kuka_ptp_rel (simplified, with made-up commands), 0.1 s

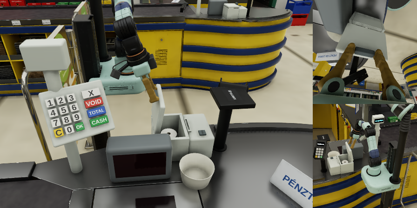R joints 87 23 80 20 76 88, 151 -315 248, 33 0 -94, 0 100 0, 50. Torso joints 809. Camera 103 -988 651, 8 83 -55, 100 -9 0

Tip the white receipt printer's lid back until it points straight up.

PTP_REL {A1 0.94, A2 -0.06, A3 0.12, A4 -0.30, A5 0.30, A6 -0.83}
GRIP(73.9)
